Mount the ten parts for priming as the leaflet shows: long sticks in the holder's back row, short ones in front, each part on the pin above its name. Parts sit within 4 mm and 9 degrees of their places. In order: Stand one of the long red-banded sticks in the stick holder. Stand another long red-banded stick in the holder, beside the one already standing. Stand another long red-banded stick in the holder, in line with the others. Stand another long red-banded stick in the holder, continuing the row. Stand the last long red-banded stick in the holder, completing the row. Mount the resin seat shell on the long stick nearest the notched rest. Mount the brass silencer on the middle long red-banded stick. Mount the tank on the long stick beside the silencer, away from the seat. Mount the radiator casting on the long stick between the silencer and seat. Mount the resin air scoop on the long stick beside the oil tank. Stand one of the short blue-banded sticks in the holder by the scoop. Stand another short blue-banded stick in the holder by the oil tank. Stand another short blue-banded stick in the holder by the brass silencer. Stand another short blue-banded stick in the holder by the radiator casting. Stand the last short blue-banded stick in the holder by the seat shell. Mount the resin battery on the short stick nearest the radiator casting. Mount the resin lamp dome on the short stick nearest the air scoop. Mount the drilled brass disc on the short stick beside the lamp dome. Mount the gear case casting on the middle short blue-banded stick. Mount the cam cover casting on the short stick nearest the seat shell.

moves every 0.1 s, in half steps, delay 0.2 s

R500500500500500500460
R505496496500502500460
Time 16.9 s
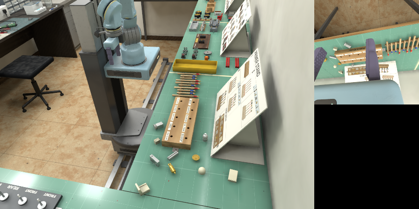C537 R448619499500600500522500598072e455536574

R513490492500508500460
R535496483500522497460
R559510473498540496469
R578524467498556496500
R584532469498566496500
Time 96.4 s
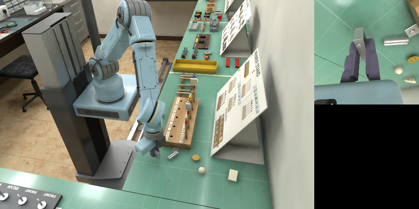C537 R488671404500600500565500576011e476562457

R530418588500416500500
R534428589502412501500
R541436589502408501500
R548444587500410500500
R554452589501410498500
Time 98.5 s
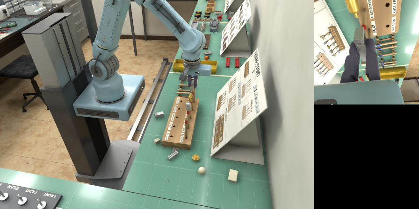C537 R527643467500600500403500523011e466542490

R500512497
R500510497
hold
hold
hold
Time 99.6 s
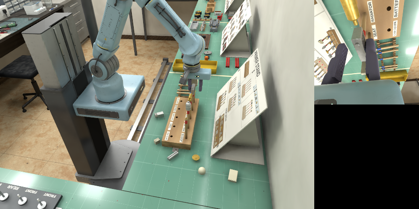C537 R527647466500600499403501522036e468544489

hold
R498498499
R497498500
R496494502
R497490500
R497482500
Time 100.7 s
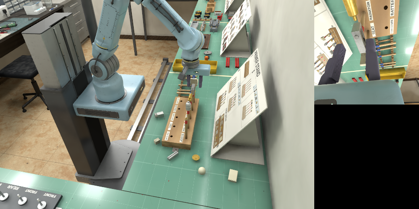C537 R525640464500600499403501523036e463541491

R488484377502506501500
R505500375502506501500
R522514382500506500500
R530522391500506500500
R539530399500506500500e556556437
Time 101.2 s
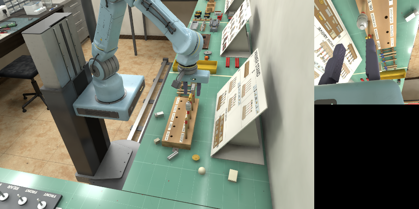C537 R521633436500600500404500528036e463544480

R546536403500506500500
R551540413500506500500
R549542419
R550546428498502499500
R551548433
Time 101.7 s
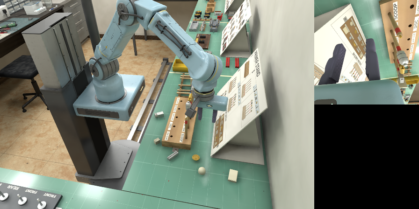C537 R531641408500600500406500533036e478560461

R548550441
R547554445
R544558453
R539564459
R532574469
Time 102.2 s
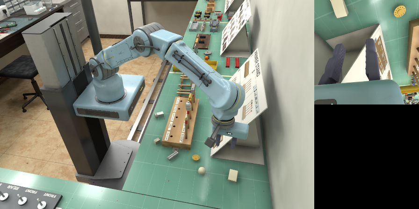C537 R544654390500600500406500534036e489583447

R521580481
R511566491
R504542498
R500520500
R500506500
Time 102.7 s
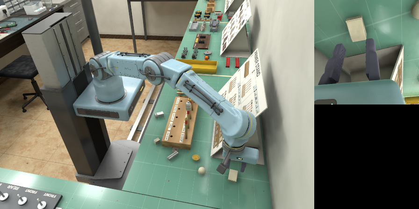C537 R551672383500600500406500534036e496605440

hold
hold
R501512498
R501522498
R498528499
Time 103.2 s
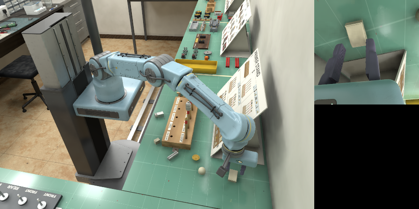C537 R552676383500600499406500534036e496606440

R497526500
R500518500
R502510501
R500504500
hold
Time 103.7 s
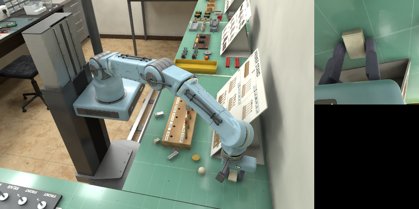C537 R551682382500600500406500534036e496610439

hold
hold
R503500500500500500464
R504500498
hold
hold
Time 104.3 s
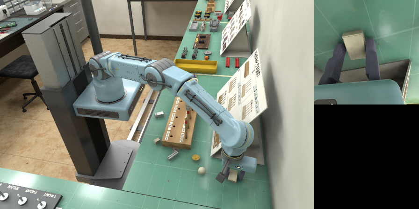C537 R552682382500600500406500534036e496610439

hold
hold
hold
R500484500500504500500
R499462502500512500500
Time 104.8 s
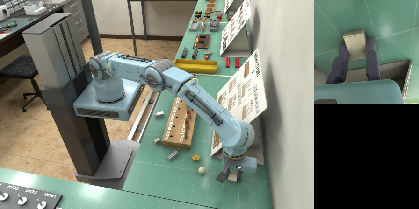C537 R552683382500600500406500534027e496611439

R495436506500538500500
R489420515500568500500
R484418523500586500500
R479426529500594500500
R475436534502598501500
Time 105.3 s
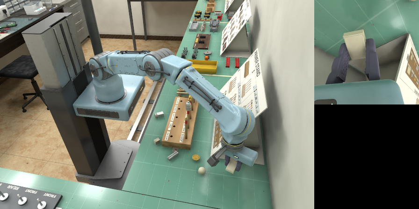C537 R551670384500600499420501560027e495601441

R473442537502598501500e498430553
R469446539500600500500e501432560
R468450541500600500500e496438559
R467458542502600501500
R465462544502602501500
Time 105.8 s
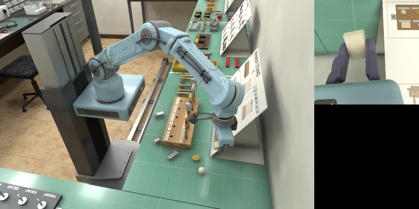C537 R543651394501600499510501599027e494580455

R463466547500598503500
R460468552500600503500
R459474557502598501500
R454480560500596500500
R451494563502590501500e497468575
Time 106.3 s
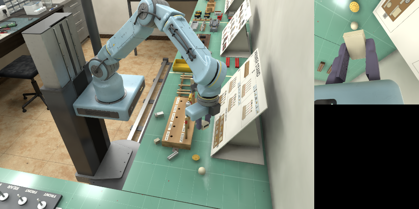C537 R532641407500600500588500548027e492566472

R454508560502578501500
R471522540500556503500
R484524518500530503500
R495518506500514500500
hold
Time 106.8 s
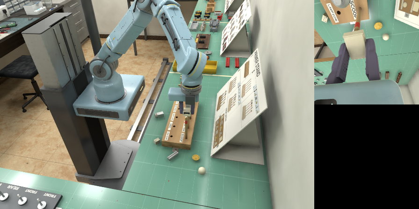C537 R521642421500600500598500481027e491558489

hold
hold
hold
hold
R500510500
R500518500
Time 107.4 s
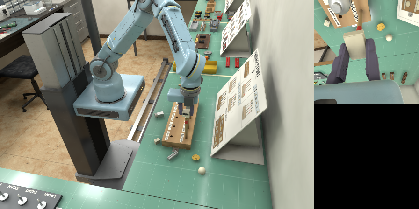C537 R521643421501600500597499477027e492559490

R500520500
R500516500
R500514500
R500510500
hold
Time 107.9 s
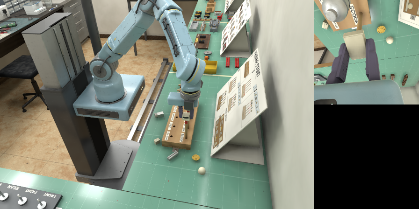C537 R521648421501600500597499477027e493560489

hold
R500500500500498500510
R500500500500498500509
hold
hold
hold
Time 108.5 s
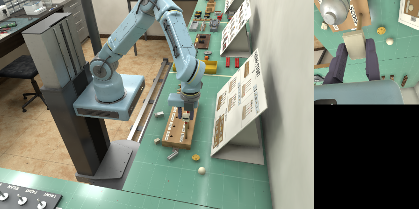C537 R521649421501600500598499478036e494561489

R500498500
hold
R503494500
R506490499
R503478500500504500500
R500466500499512502500
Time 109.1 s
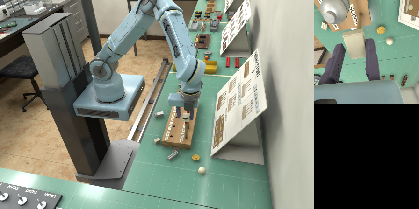C537 R521648421501600500598499478037e493560489

R494446498495538504500
R486438495489568505500
R465454490487586508500
R449484485489592512500e536528529
R442514485491598513500e553550519
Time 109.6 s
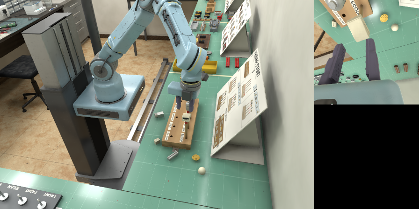C537 R520636421498600495587500450037e493558494

R445536490491598516500
R451550492495592516500
R461556496498584516500
R472548502499562512500
R485534507501536506500
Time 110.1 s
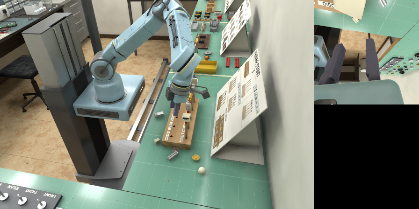C537 R506641418480598497516500401037e506572498

R492516507500516503500
hold
hold
hold
B500501500
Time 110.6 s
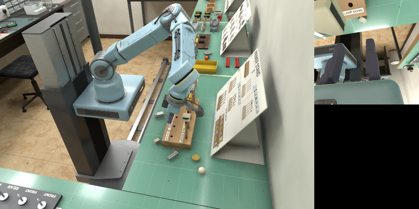C537 R502649418474597504482500402037e512581495

B500506500
B500514500
B500525500
B500535500
B501544500
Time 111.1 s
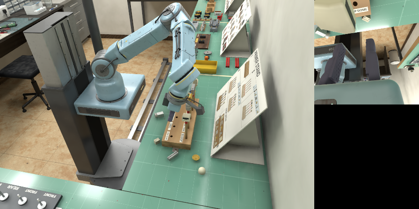C537 R503648422474597504483500402037e513581498

B501551500
B500555500
B500560500
B501562500
B501564500
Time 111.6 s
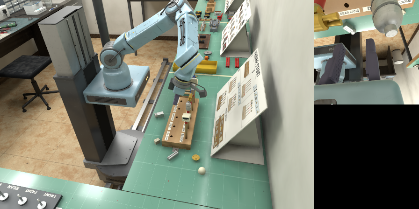C537 R509648449474597504483500402037e518581522

B500564500
B501561500
B501557500
B500551500
B500544500
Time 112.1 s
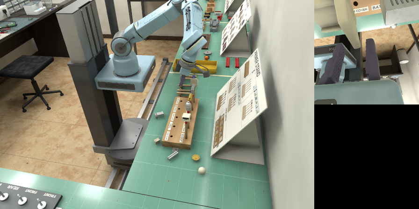C537 R518648483474597504483500402037e527581556

B500537500
B501528500
B501518500
B499508500
hold
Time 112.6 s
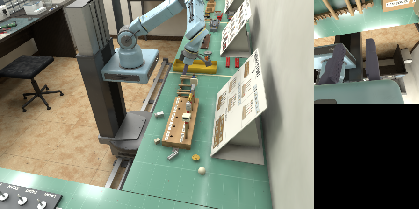C537 R522648503474597504483500402037e532581579

hold
hold
hold
hold
R506500499500500500477
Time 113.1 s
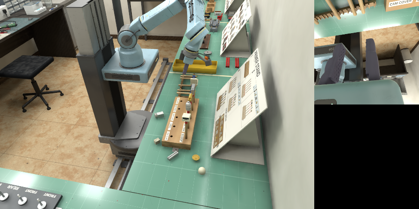C537 R522648504474597504483500402037e532581581

R511506498
R521536498
R530568497
R534592495
R530600497
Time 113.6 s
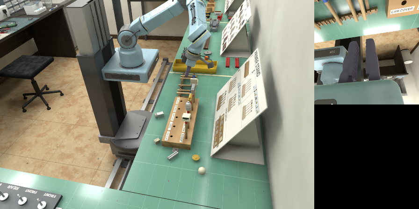C537 R526654504474597504483500401014e534584580

R514576498
R499546502
R496522502
hold
hold
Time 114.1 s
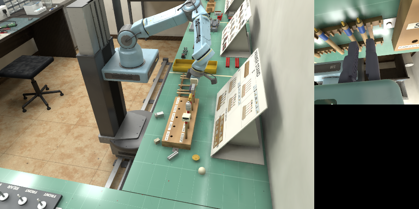C537 R530673503474596504483500402014e540598578

hold
hold
R489512502
R478524504
R480530503
R488528503
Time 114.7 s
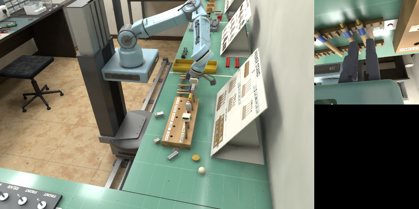C537 R529675503474597504483500402014e541598578

R493520502
R497512500
hold
hold
hold
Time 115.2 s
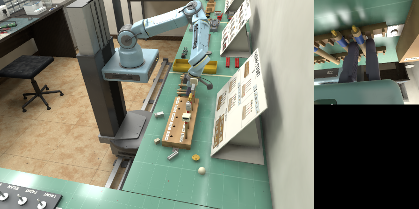C537 R526681504474597504483500402014e542602577

hold
hold
R500500497
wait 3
R500500503500500500487
R501500506
hold
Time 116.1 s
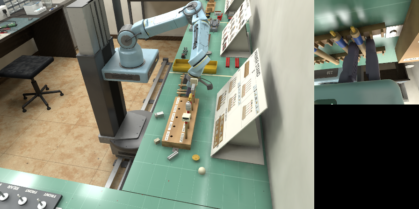C537 R526681504474597504483500402014e542602577

hold
hold
hold
hold
R500486500
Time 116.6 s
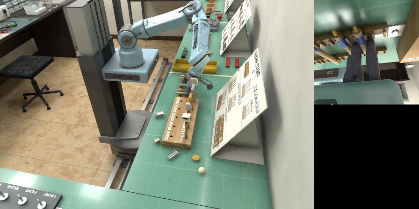C537 R526681504474597504483500402009e542602577

R500466500500500497500
R500440497497502488500e482452507
R495422489496504478500e472432502
R481418469495504466500
R466428445492506460500
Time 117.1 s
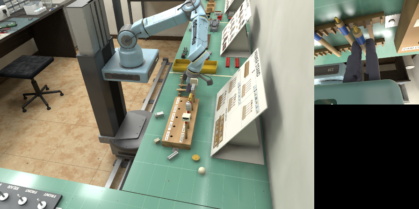C537 R526674504478598503482499402008e540596578

R459448431490508456500
R459466423489506455500
R462476420487506453500
R464482420487508453500
R467486419487508453500e438484415
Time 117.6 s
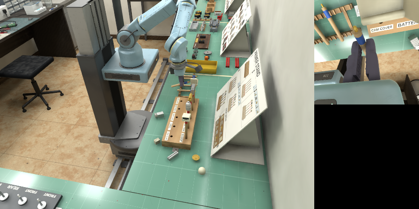C537 R519657491511599497477500403008e524575565

R471488417485506452500
R473492411484506451500
R476492408485506449500
R480496401483508448500
R480498394480508449500e436548404
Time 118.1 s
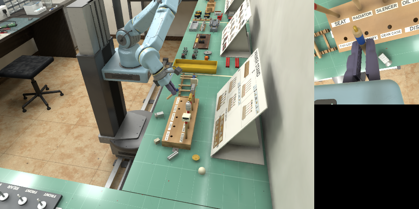C537 R509653466556581482470499405008e506571541

R484502392481506451500e443564409
R490506391483506453500
R494514399485506459500
R500520418488506469500
R503524448491504481500
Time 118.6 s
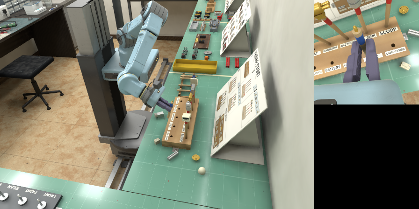C537 R504652437584543467463500407008e489585516

R503526475495502489500
R503516492
R504508498
hold
hold
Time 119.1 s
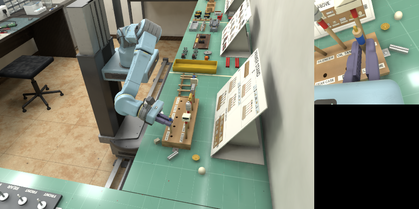C537 R504657424589526462460500408008e483598506

hold
hold
R499514502
R499526502
R500532500
R500532500
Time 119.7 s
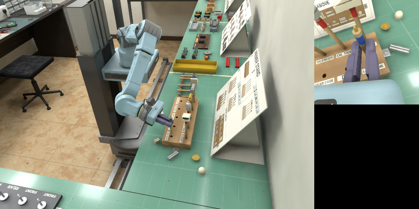C537 R504659424589526462461500408008e483599506

R500530500
R500526500
R500520500e505518496
R500512500
hold
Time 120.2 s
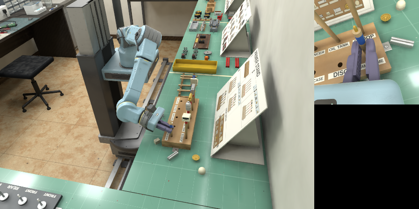C537 R504667424589526462461500408008e482604504

R500502500
hold
hold
R500502500500500500510
R500502500500500500505
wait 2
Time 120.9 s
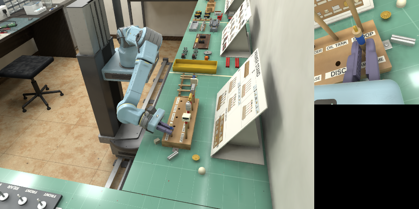C537 R504668424589526462461500408009e483605504

R500498500
hold
R498498499
R493498500
R485496504
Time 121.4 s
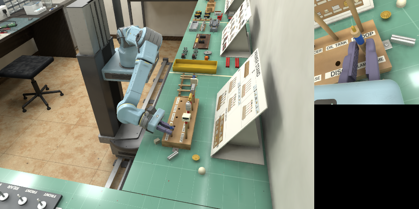C537 R504668424589526462461500408014e483605504

R479492509
R477482525504498505500
R479468546507496515500
R488456571510496524500
R502450588514494535500
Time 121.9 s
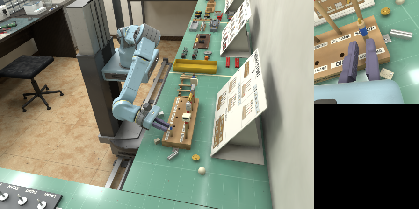C537 R500666427588528462461500408014e481602504

R515454598517492542500e562408588
R523462601517492547500e573420597
R530472598519494549500e572436602
R533482594519494549500e569452602
R537492589516492549500e570470598
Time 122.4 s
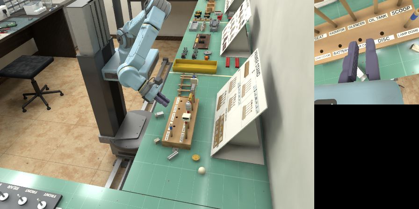C537 R501654451575560473466499406014e494578524

R539498585516492549500e571484596
R542504585515492551500e571500596
R544510582513492549500e572514595
R549518583514494549500e575530591
R550526581514494549500e574544586
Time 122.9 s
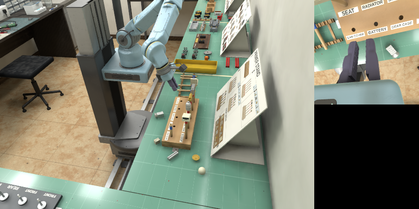C537 R512653478537592490474500404014e513571551

R553536580512492548500
R557546578511492550500
R556556576509494546500
R548562567507494537500
R532558551507496528500
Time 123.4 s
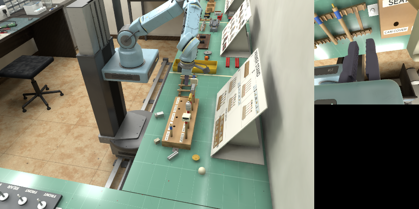C537 R524660498497600501480500402014e532583574

R512544528504498515500
R497526510501500506500
R496510502500500503500
R500502500
hold
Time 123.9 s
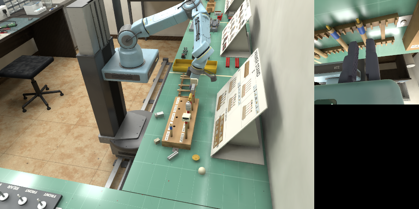C537 R531674509475597504482500402014e541597583

hold
R490512503
R480524503
R482528504
R486528502
R493520502
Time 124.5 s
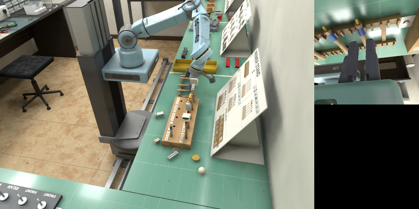C537 R529676509474597504483500402014e541598583

R497512500
R500506500
hold
hold
hold
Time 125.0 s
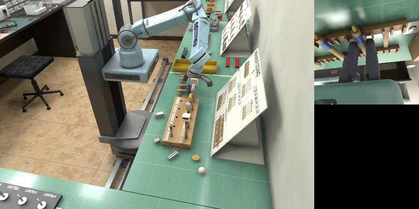C537 R527681510474597504483500402014e542601583

R500500500500500500486
R500500503
hold
hold
hold
hold
